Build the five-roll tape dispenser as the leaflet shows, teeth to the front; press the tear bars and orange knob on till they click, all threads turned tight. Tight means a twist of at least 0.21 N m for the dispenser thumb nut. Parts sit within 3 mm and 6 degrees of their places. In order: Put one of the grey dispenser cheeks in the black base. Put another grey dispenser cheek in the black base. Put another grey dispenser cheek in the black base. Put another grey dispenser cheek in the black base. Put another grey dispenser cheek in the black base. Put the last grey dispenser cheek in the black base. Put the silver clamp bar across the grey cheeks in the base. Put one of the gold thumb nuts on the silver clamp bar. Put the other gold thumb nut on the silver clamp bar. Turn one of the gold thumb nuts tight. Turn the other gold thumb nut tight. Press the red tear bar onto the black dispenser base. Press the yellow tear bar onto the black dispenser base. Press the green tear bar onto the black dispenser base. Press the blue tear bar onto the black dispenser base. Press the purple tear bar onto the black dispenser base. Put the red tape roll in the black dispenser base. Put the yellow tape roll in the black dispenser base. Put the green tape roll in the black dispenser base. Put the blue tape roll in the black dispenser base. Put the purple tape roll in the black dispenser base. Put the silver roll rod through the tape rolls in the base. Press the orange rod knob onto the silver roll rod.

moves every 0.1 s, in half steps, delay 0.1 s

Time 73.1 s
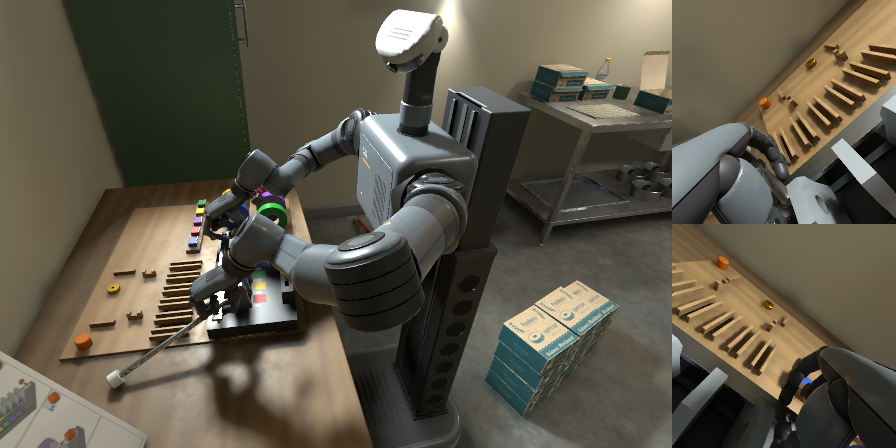C535 R428653457500600501401500485007t517529608i525560609m506545563r486543556e485631542 L440653388501600492599500517007t517471608i525440609m506455564r486458557e511570325

hold
R499502502499498504500 L499500502499502504500
R499504504497498509500 L499502504498502510500
R499508502 L499504502
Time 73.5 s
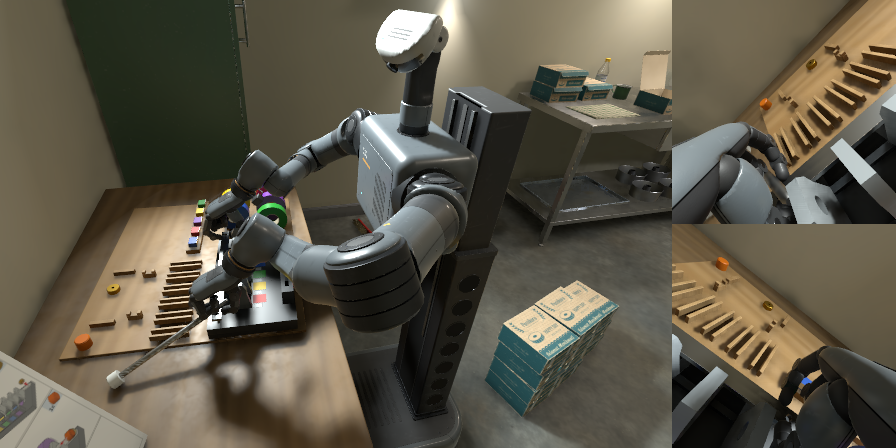C535 R428654457498600500401498484007t517529608i525560609m506545563r486543556e485631542 L440653388499600491599503516007t517471608i525440609m506455564r486458557e511571325

R502510501 L500508500
R502512501 L500510500
R498498499 L500496500
hold
